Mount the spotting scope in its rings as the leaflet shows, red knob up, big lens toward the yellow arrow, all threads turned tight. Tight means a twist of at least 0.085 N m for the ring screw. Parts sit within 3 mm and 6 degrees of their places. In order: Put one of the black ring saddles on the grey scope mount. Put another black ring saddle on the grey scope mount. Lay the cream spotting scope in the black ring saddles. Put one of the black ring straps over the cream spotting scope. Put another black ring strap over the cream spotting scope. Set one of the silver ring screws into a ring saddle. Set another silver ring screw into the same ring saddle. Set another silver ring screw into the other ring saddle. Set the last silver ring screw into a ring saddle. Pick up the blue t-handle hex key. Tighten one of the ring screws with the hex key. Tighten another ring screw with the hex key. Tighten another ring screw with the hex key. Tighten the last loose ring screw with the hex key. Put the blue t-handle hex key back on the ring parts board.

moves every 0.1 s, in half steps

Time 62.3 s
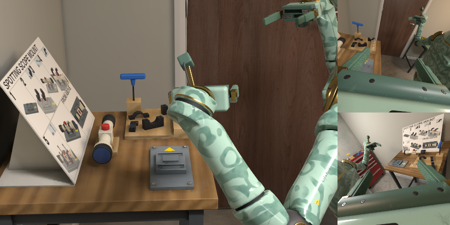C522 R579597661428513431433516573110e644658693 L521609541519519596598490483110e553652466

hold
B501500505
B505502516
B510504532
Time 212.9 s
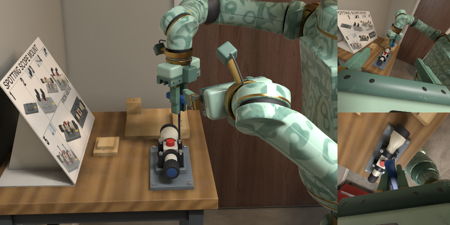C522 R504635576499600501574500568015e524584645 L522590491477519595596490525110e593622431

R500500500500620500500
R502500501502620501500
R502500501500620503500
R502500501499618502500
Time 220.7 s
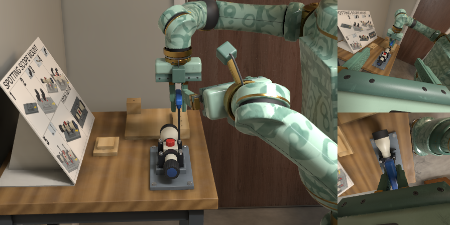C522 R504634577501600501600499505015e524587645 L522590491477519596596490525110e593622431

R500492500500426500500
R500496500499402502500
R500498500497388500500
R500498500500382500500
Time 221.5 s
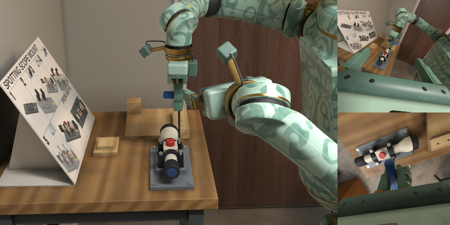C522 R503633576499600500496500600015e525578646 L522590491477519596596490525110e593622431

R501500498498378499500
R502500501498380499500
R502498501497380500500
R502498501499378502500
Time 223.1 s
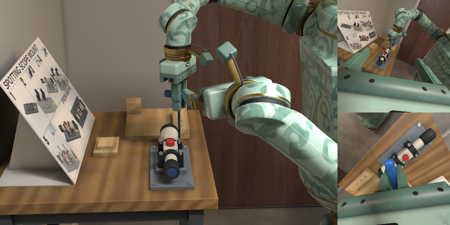C522 R504633576501600499456499410015e527568645 L522590491477519595596490525110e593622431

R501508498
R500508500
R502506501500508500500
R502506501500542500500
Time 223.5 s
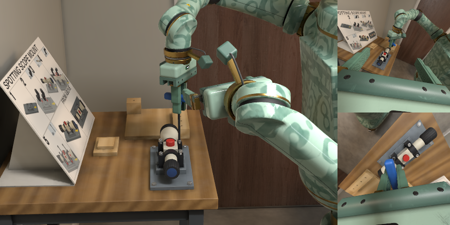C522 R504635576501600499450499413015e527569645 L522590491477519595596490525110e593622431

R500504500500578500500
R500502500498602499500
R500502500498614499500
R501500498500620500500
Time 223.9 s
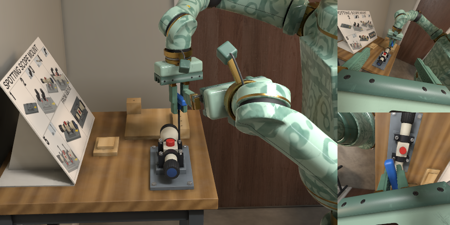C522 R504635576500600498404500472015e526571645 L522590491477519595596490525110e593622431

R501500498500622500500e496520505
R500500500500620500500
R500500500498620499500
R500500500500622500500
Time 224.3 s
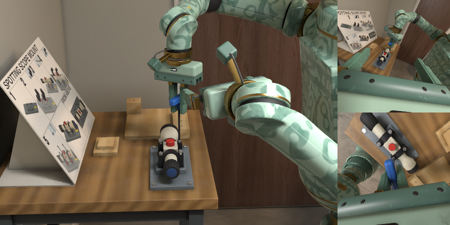C522 R504635576500600499418500557015e525575646 L522590491477519595596490525110e593622431

R500500500500622500500
R500500500500620500500
R500500500500622500500
R500500500500620500500
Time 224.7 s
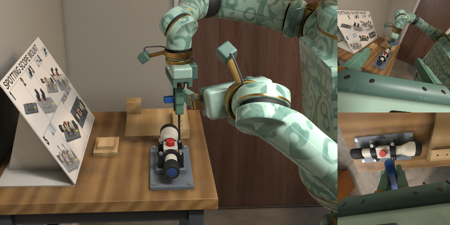C522 R503635576499600500493500600015e525579646 L522590491477519595596490525110e593622431

R502500501500622500500e496532499
R502500501500622500500
R502500501500620500500
R502500501500620500500
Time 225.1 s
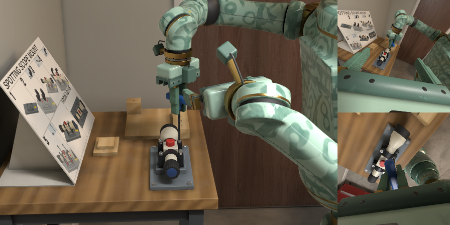C522 R503635577500600501573500568015e524584646 L522590491477519595596490525110e593622431

R502500501500620500500
R500500500500610500500
R500502500500594500500
R500500500500556500500
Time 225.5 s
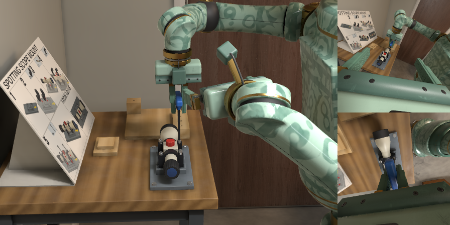C522 R504635577501600501600499500015e524589645 L522590491477519595596490525110e593622431

R500500500499522502500
hold
hold
R500492500500486500500
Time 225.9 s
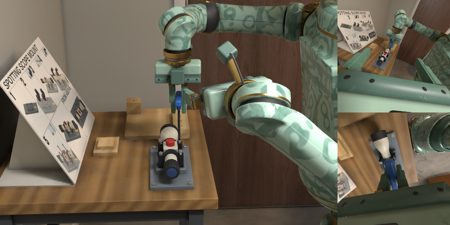C522 R504635577501600501600499497015e524590645 L522590491477519595596490525110e593622431

R500486500499472502500
R503486500499450502500
R503492500499426502500
R500496500500404500500
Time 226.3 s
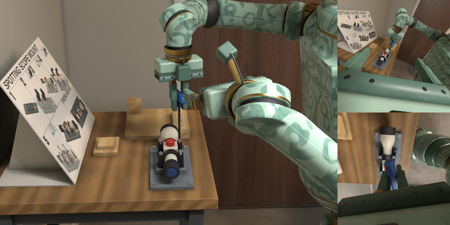C522 R504633576500600500592500540015e524586645 L522590491477519596596490525110e593622431

R500498500500388500500
R500498500500382500500
R500498500499380502500
R500498500499380502500
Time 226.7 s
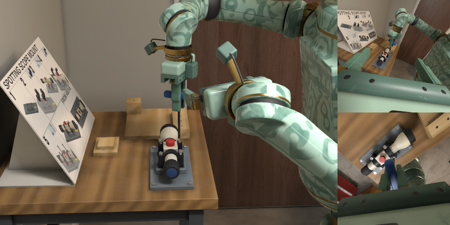C522 R503633576499600500528501596015e524581646 L522590491477519596596490525110e593622431

R501500498500380500500
R501500498500380500500
R501498498499380502500
R502498501499378502500
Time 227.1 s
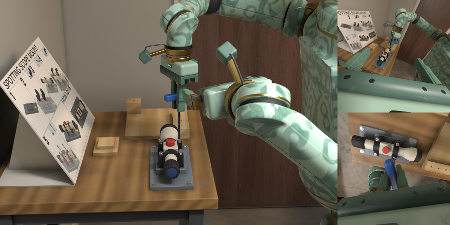C522 R503633576499600499443500582015e525576646 L522590491477519596596490525110e593622431

R502498501500378500500
R503500500500380500500
R503498500500380500500
R503498500500378500500
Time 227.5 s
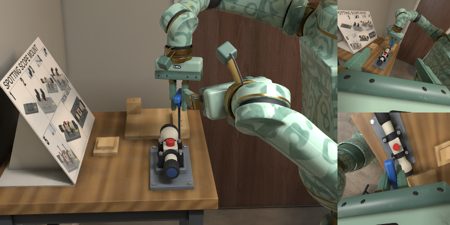C522 R504633576499600498400500507015e526572646 L522590491477519596596490525110e593622431

R502498501500380500500
R502500501498378499500
R502500501498380499500
R502498501500394500500
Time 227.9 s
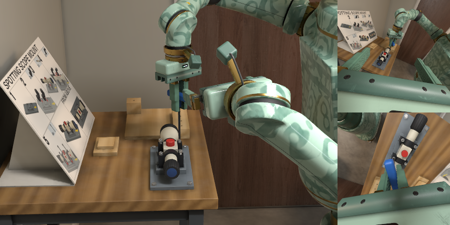C522 R504633576501600498431499428015e527570645 L522590491477519596596490525110e593622431

R502498501500414500500
R502498501500450500500
hold
hold
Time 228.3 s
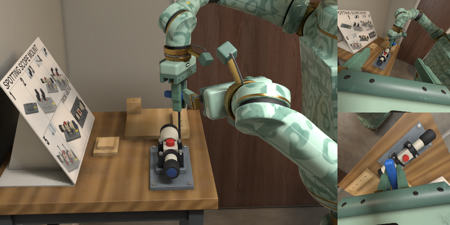C522 R504633576501600499456499410015e527568645 L522590491477519596596490525110e593622431

R500500500500500500500
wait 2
R502500501502500501500
R500502500
R500504500502500501500
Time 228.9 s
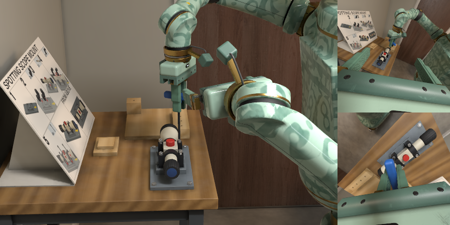C522 R504634576501600499456500410015e527568644 L522590491477519595596490525110e593622431

R500504500
R502504501
R502506501499510502500
R502506501499542502500
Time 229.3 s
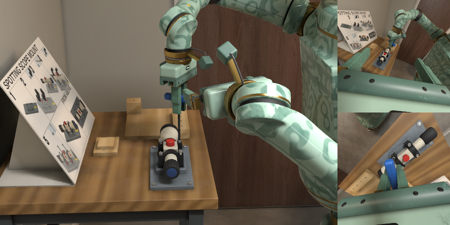C522 R504635576500600499450499413015e527569645 L522590491477519596596490525110e593622431

R500504500502576501500
R500500500503602500500e496516499
R500500500500616500500
R499500502500620500500
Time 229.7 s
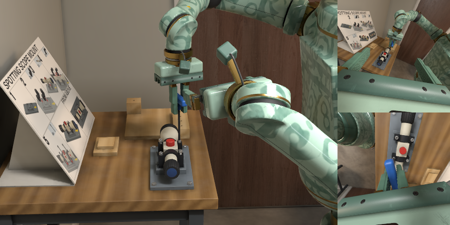C522 R504635576500600499404500472015e526572645 L522590491477519596596490525110e593621431

R499500502500620500500
R502500501502622501500
R502500501502622501500
R502500501500622500500
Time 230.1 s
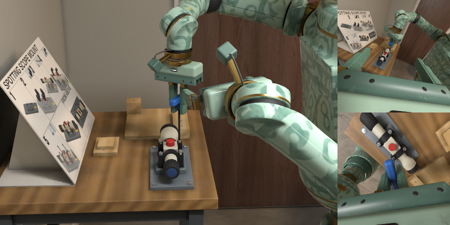C522 R504635576500600499418500557015e525575646 L522590491477519596596490525110e593622431

R500500503500622500500
R502500501501620498500
R502500501501620498500
R502500501500620500500
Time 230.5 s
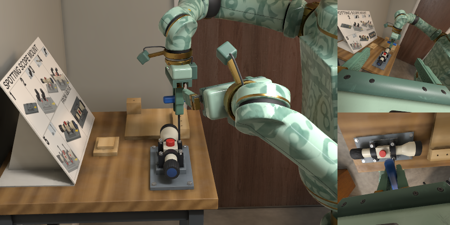C522 R503635576500600500493500600015e525579646 L522590491477519596596490525110e593622431

R502500501500620500500
R502500501498622499500
R502500501500622500500e495532496
R501500498500620500500
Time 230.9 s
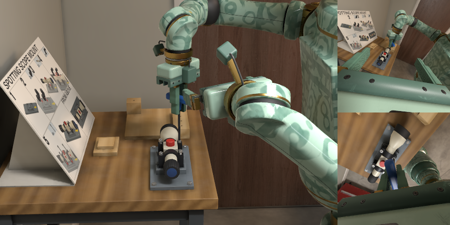C522 R504635577499600500574500568015e524584646 L522590491477519595596490525110e593622431

R501500498498618499500
R500500500498610499500
R500500500497594500500
R501500498499558502500
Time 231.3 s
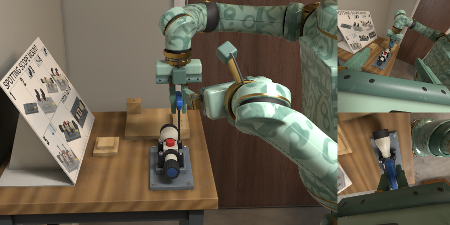C522 R504635577500600500600500500015e524590645 L522590491477519595596490525110e593622431

hold
hold
hold
R500492500497488500500
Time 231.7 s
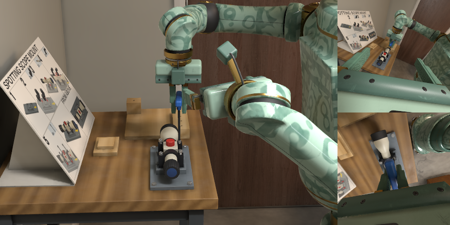C522 R504635577500600501600500497015e524590645 L522590491477519595596490525110e593622431

R500486500497472500500
R501484498499450502500
R501492498500426500500
R500496500500404500500
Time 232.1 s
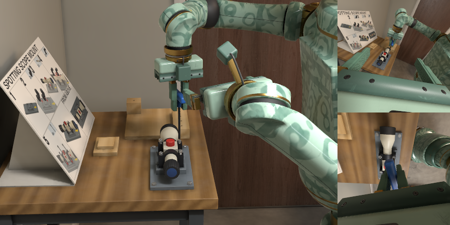C522 R504633576500600500592500540015e524587646 L522590491477519596596490525110e593622431

R500498500500388500500
R502500501500382500500
R501498498500380500500
R500498500500378500500
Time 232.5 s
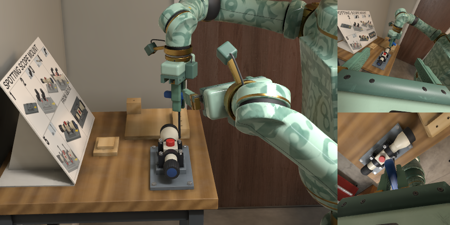C522 R503633576500600500528500596015e524581646 L522590491477519596596490525110e593622431

R500498500500378500500
R503500500499378502500
R503498500499380502500
R502498501500380500500
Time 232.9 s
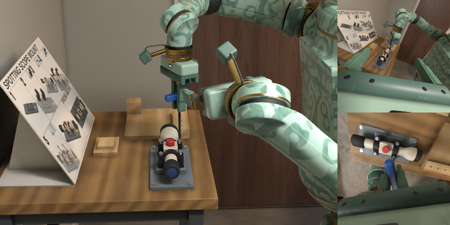C522 R504633576499600500443500582015e525576646 L522590491477519596596490525110e593622431

R500498500500380500500
R500500500500380500500
R502500501500380500500
R503498500501378498500
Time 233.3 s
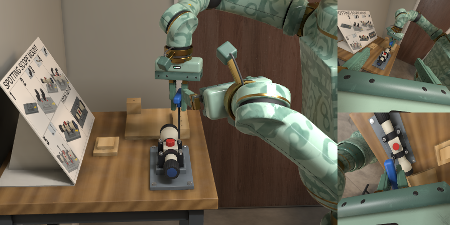C522 R504633576499600499400499507015e526572645 L522590491477519596596490525110e593622431

R502498501500378500500
R502498501498380499500
R502500501498382499500
R500500500500394500500
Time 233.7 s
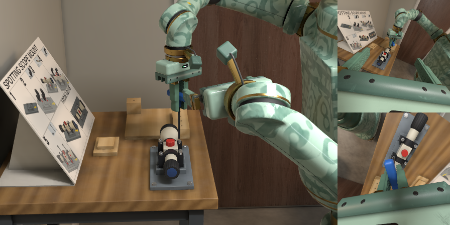C522 R504633576500600499431499428015e527569645 L522590491477519595596490525110e593622431

R502498501500414500500
R500498500500450500500
R502500501500482500500
hold
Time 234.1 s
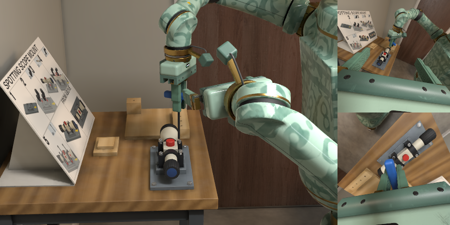C522 R504633576500600499456499410015e527568645 L522590491477519595596490525110e593622431

hold
R501502498
R501506498500500497500
R500508500500502497500
R502506501500510500500
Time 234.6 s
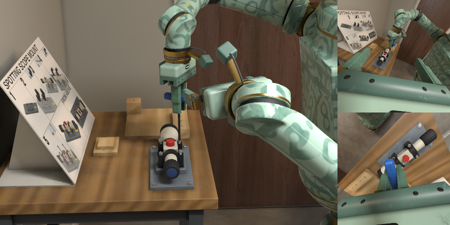C522 R504634576502600499456500410015e527569644 L522590491477519595596490525110e593622431

R502504501500542500500
R500502500500576500500
R500502500500602500500e497520508
R500502500500614500500
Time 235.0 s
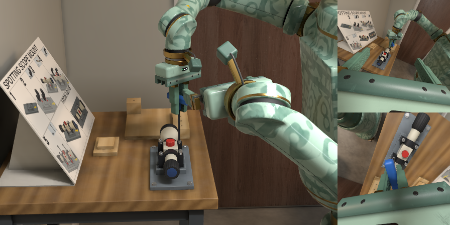C522 R504635576501600499418500442015e526571645 L522590491477519595596490525110e593622431

R500502500500620500500
R500500500500620500500
R500500500502620501500
R500500500500622500500
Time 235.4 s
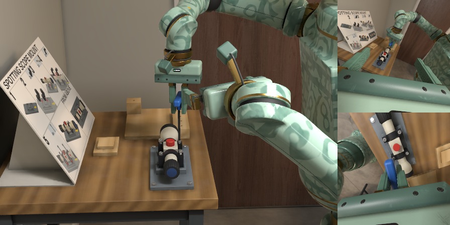C522 R504635576500600499403500526015e525574646 L522590491477519595596490525110e593622431

R500500500499622502500
R500500500499622502500
R500500500500622500500
R500500500500620500500
